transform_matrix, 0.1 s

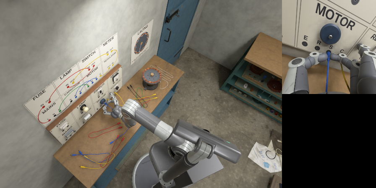R 684 321 943, 88 47 -11, 47 -81 34, 5, tips 0 -16 158, 30 95 177, 0 12 160, -30 94 176. Base. Camera -116 444 2381, 46 -26 -85, -39 -92 7
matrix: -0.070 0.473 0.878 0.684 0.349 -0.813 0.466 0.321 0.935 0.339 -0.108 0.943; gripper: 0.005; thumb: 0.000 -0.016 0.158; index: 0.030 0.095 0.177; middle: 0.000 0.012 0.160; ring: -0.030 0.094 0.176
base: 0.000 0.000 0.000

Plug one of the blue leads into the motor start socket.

matrix: -0.041 0.476 0.878 0.694 0.364 -0.812 0.457 0.327 0.930 0.339 -0.140 0.944; gripper: 0.000; thumb: 0.000 -0.001 0.148; index: 0.030 0.094 0.177; middle: 0.000 -0.013 0.142
